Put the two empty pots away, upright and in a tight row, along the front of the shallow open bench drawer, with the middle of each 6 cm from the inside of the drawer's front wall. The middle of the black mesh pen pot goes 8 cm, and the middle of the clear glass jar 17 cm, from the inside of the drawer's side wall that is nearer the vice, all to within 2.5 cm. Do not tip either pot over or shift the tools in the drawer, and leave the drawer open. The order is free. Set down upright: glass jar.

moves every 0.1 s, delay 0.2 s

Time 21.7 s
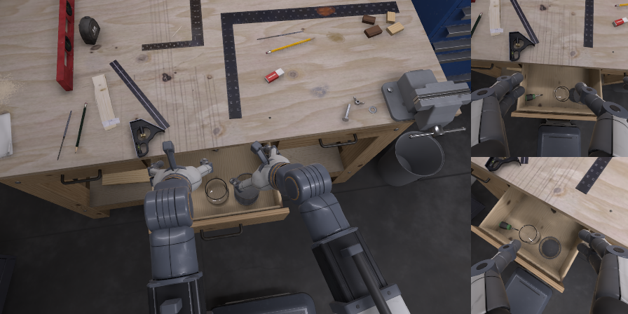C570 R509689317462583541574500567090t500446645i512553647m488553647e541638268 L469672312491582556599500517081t500550646i512452647m488452647e479625253

hold
hold
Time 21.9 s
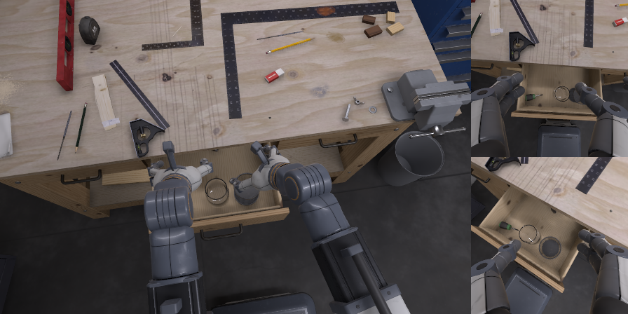C570 R509689317462583541574500567090t500446645i512553647m488553647e541638268 L469672312491582556599500517081t500550646i512452647m488452647e479625253

done
